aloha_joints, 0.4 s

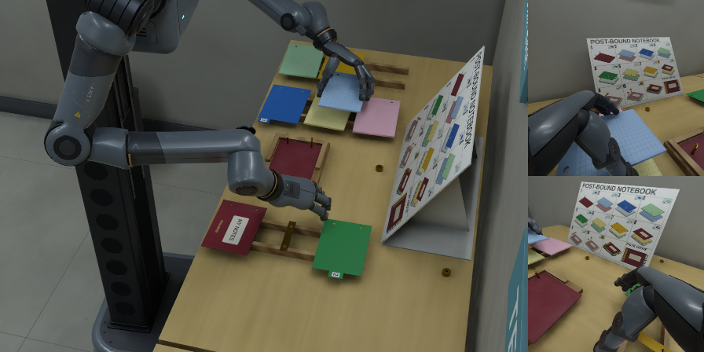R joints -28 20 -12 121 37 -52 9, 383 -185 64, -9 47 -88, 99 9 -5, 96, tips 17 -12 122, 29 104 124, 6 106 125, -18 106 121. L joints -14 49 -28 114 53 -20 23, 450 186 87, 6 -59 -80, -98 10 -14, 96, tips 17 16 119, 28 -92 125, 6 -100 125, -17 -97 121. Torso joints 850. Base. Camera 552 -1443 1288, -14 73 -67, 98 17 -2
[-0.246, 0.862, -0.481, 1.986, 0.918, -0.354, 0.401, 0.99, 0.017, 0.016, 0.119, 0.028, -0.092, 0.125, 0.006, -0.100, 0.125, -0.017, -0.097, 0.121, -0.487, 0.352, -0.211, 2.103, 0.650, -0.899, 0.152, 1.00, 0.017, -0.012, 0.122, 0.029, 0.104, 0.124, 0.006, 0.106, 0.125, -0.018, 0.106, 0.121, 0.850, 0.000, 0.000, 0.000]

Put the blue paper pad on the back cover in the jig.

[-0.407, 0.560, -0.520, 2.085, 0.506, -0.464, 0.472, 0.84, 0.017, 0.014, 0.121, 0.028, -0.091, 0.125, 0.006, -0.096, 0.125, -0.017, -0.098, 0.121, -0.488, 0.351, -0.212, 2.104, 0.649, -0.898, 0.152, 1.00, 0.017, -0.012, 0.122, 0.029, 0.106, 0.124, 0.006, 0.107, 0.125, -0.018, 0.106, 0.121, 0.850, 0.000, 0.000, 0.000]
